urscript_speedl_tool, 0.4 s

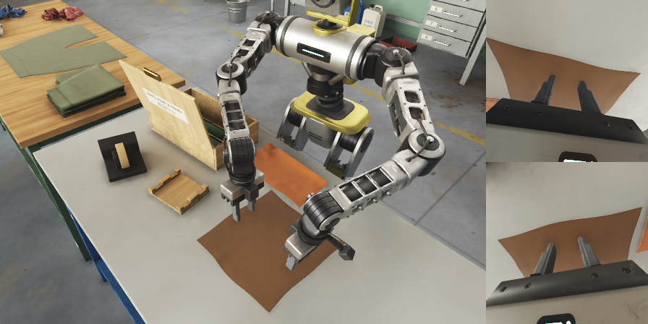R 2 745 650, 3 100 -5, 75 1 66, 43. L 135 745 499, -12 98 13, -75 0 -66, 44. Base. Camera 780, 0 66 76, 100 0 0

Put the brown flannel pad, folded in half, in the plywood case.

speedl(in_tool([0.002, -0.006, 0.034, 0.00, 0.00, 0.00]), a=5) # right
rq_move(155) # right
speedl(in_tool([0.008, 0.000, 0.032, 0.02, 0.03, 0.00]), a=5) # left
rq_move(153) # left
set_base([0.000, 0.000, 0.000])
